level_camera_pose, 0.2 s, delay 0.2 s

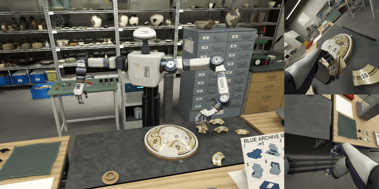R -458 636 1376, 11 94 33, -31 35 -89, 49, tips 15 15 124, 24 79 125, 6 79 125, -10 40 66, -22 39 59. L 407 741 1177, -20 98 -9, 96 21 16, 48, tips 15 -13 124, 24 -79 126, 7 -73 125, -10 -42 57, -22 -42 51. Base. Camera 849, -1 40 92, 100 2 0
R385659594511594533469535411049t500500500i500500500m500500500r500500500l500500500 L602685544480598491596521516048t500500500i500500500m500500500r500500500l500500500 B500500500

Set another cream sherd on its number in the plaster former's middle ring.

Rr500500499 L594683551472595487591531528034t500487498i500506499m500507498
